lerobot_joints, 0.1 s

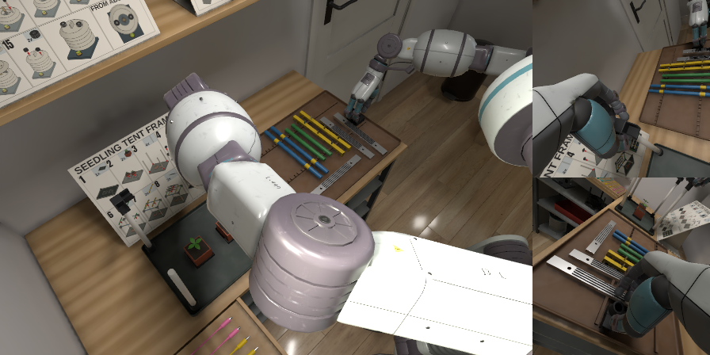R joints -42 45 51 104 -81 70 107, 242 -661 63, 0 0 -100, 73 69 0, 36, tips 21 30 153, 34 86 155, 9 86 155. L joints 117 -2 -114 68 -45 42 140, 698 -319 303, 1 1 -100, 1 100 1, 25, tips 20 -34 153, 35 -79 154, 8 -81 154. Torso joints 536. Base. Camera 532 304 1003, 4 -57 -82, -100 -6 -1
{"right_j1.pos": -42.1, "right_j2.pos": 45.0, "right_j3.pos": 50.9, "right_j4.pos": 104.3, "right_j5.pos": -80.6, "right_j6.pos": 69.7, "right_j7.pos": 107.1, "right_grip.pos": 30, "right_thumb_x.pos": 21.2, "right_thumb_y.pos": 29.8, "right_thumb_z.pos": 153.2, "right_index_x.pos": 33.8, "right_index_y.pos": 86.2, "right_index_z.pos": 154.9, "right_middle_x.pos": 9.1, "right_middle_y.pos": 86.4, "right_middle_z.pos": 154.5, "left_j1.pos": 117.3, "left_j2.pos": -2.1, "left_j3.pos": -114.2, "left_j4.pos": 67.7, "left_j5.pos": -44.7, "left_j6.pos": 41.9, "left_j7.pos": 140.1, "left_grip.pos": 21, "left_thumb_x.pos": 20.4, "left_thumb_y.pos": -34.4, "left_thumb_z.pos": 152.9, "left_index_x.pos": 34.5, "left_index_y.pos": -79.3, "left_index_z.pos": 154.4, "left_middle_x.pos": 8.3, "left_middle_y.pos": -80.6, "left_middle_z.pos": 153.7, "t1.pos": 535.9, "forward.pos": 0.0, "left.pos": 0.0, "turn_left.pos": 0.0}

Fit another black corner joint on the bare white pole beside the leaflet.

{"right_j1.pos": -41.3, "right_j2.pos": 44.9, "right_j3.pos": 49.1, "right_j4.pos": 103.3, "right_j5.pos": -80.9, "right_j6.pos": 68.9, "right_j7.pos": 105.7, "right_grip.pos": 30, "right_thumb_x.pos": 21.3, "right_thumb_y.pos": 31.3, "right_thumb_z.pos": 153.2, "right_index_x.pos": 33.8, "right_index_y.pos": 84.2, "right_index_z.pos": 154.9, "right_middle_x.pos": 9.1, "right_middle_y.pos": 84.9, "right_middle_z.pos": 154.5, "left_j1.pos": 117.3, "left_j2.pos": -2.1, "left_j3.pos": -114.2, "left_j4.pos": 67.8, "left_j5.pos": -44.7, "left_j6.pos": 42.0, "left_j7.pos": 140.2, "left_grip.pos": 23, "left_thumb_x.pos": 20.4, "left_thumb_y.pos": -32.3, "left_thumb_z.pos": 152.9, "left_index_x.pos": 34.5, "left_index_y.pos": -81.8, "left_index_z.pos": 154.4, "left_middle_x.pos": 8.3, "left_middle_y.pos": -83.1, "left_middle_z.pos": 153.7, "t1.pos": 535.7, "forward.pos": 0.0, "left.pos": 0.1, "turn_left.pos": 0.0}
